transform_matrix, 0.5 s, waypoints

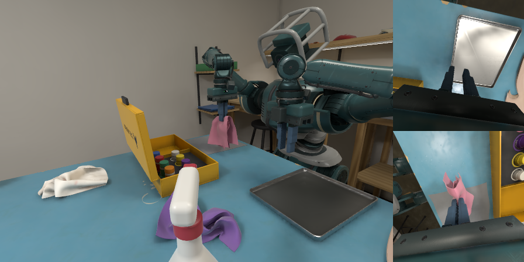R 379 -13 149, 1 0 -100, 100 4 1, 3. L 361 287 123, 0 0 -100, -1 100 0, 20. Base. Camera 792 669 338, -38 -88 -29, -91 41 -6
right matrix: -0.040 0.999 0.008 0.379 0.999 0.040 0.000 -0.013 0.000 0.008 -1.000 0.149; gripper: 0.003
left matrix: -1.000 -0.006 0.001 0.361 -0.006 1.000 0.001 0.287 -0.001 0.001 -1.000 0.123; gripper: 0.020
base: 0.000 0.000 0.000

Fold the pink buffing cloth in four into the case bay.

right matrix: -0.049 0.999 0.005 0.398 0.999 0.049 -0.001 -0.068 -0.001 0.005 -1.000 0.149; gripper: 0.000
left matrix: -1.000 -0.006 0.001 0.361 -0.006 1.000 0.001 0.287 -0.001 0.001 -1.000 0.122
